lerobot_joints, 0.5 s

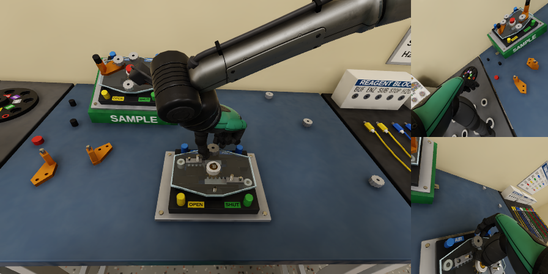R joints 140 28 -124 121 87 -92 140, 456 -135 68, 2 -3 -100, 56 -83 3, 31, tips 13 24 124, 24 69 126, 6 70 125, -10 41 58, -22 41 53. L joints 56 84 -23 116 82 -76 20, 496 346 154, 0 0 -100, -99 17 0, 96, tips 15 12 123, 21 -106 124, 4 -106 125, -13 -107 122, -28 -104 102. Torso joints 180. Base. Head -16 32. Camera 176 -24 379, 69 -23 -69, -26 -96 6
{"right_j1.pos": 140.2, "right_j2.pos": 28.2, "right_j3.pos": -123.7, "right_j4.pos": 121.4, "right_j5.pos": 87.3, "right_j6.pos": -92.1, "right_j7.pos": 139.6, "right_grip.pos": 32, "right_thumb_x.pos": 13.0, "right_thumb_y.pos": 23.5, "right_thumb_z.pos": 123.9, "right_index_x.pos": 23.7, "right_index_y.pos": 69.3, "right_index_z.pos": 125.6, "right_middle_x.pos": 6.2, "right_middle_y.pos": 69.8, "right_middle_z.pos": 125.0, "right_ring_x.pos": -9.9, "right_ring_y.pos": 41.1, "right_ring_z.pos": 58.5, "right_little_x.pos": -21.9, "right_little_y.pos": 40.7, "right_little_z.pos": 52.7, "left_j1.pos": 55.8, "left_j2.pos": 83.6, "left_j3.pos": -23.0, "left_j4.pos": 116.4, "left_j5.pos": 82.4, "left_j6.pos": -76.3, "left_j7.pos": 20.4, "left_grip.pos": 100, "left_thumb_x.pos": 15.0, "left_thumb_y.pos": 12.1, "left_thumb_z.pos": 123.0, "left_index_x.pos": 21.1, "left_index_y.pos": -105.7, "left_index_z.pos": 124.2, "left_middle_x.pos": 3.9, "left_middle_y.pos": -106.4, "left_middle_z.pos": 125.5, "left_ring_x.pos": -12.5, "left_ring_y.pos": -106.9, "left_ring_z.pos": 121.5, "left_little_x.pos": -28.1, "left_little_y.pos": -104.4, "left_little_z.pos": 102.2, "t1.pos": 180.3, "forward.pos": 0.0, "left.pos": 0.0, "turn_left.pos": 0.0, "pan.pos": -15.6, "tilt.pos": 31.9}

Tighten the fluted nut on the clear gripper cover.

{"right_j1.pos": 141.5, "right_j2.pos": 30.6, "right_j3.pos": -124.4, "right_j4.pos": 125.1, "right_j5.pos": 83.0, "right_j6.pos": -88.9, "right_j7.pos": 134.4, "right_grip.pos": 32, "right_thumb_x.pos": 14.7, "right_thumb_y.pos": 24.2, "right_thumb_z.pos": 123.9, "right_index_x.pos": 23.7, "right_index_y.pos": 69.3, "right_index_z.pos": 125.6, "right_middle_x.pos": 6.4, "right_middle_y.pos": 69.2, "right_middle_z.pos": 125.0, "right_ring_x.pos": -9.9, "right_ring_y.pos": 40.5, "right_ring_z.pos": 62.7, "right_little_x.pos": -20.9, "right_little_y.pos": 39.7, "right_little_z.pos": 58.7, "left_j1.pos": 55.8, "left_j2.pos": 83.7, "left_j3.pos": -23.0, "left_j4.pos": 116.5, "left_j5.pos": 82.3, "left_j6.pos": -76.3, "left_j7.pos": 20.6, "left_grip.pos": 100, "left_thumb_x.pos": 15.0, "left_thumb_y.pos": 12.0, "left_thumb_z.pos": 123.1, "left_index_x.pos": 21.1, "left_index_y.pos": -105.6, "left_index_z.pos": 124.2, "left_middle_x.pos": 3.9, "left_middle_y.pos": -106.3, "left_middle_z.pos": 125.5, "left_ring_x.pos": -12.6, "left_ring_y.pos": -106.9, "left_ring_z.pos": 121.5, "left_little_x.pos": -28.1, "left_little_y.pos": -104.4, "left_little_z.pos": 102.2, "t1.pos": 180.5, "forward.pos": -0.1, "left.pos": 0.0, "turn_left.pos": 0.0, "pan.pos": -15.8, "tilt.pos": 31.9}
